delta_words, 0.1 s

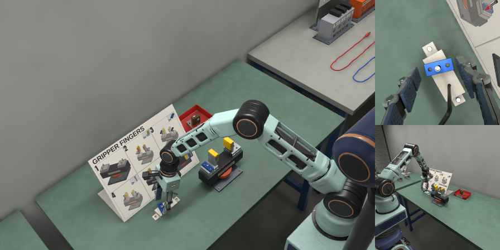R -183 1363 854, -22 97 -13, -48 1 88, 60. Base. Camera 1426, -4 73 68, 100 6 0

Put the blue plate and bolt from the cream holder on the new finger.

R left 1 down 17 away 1 tipaway 0 close 1
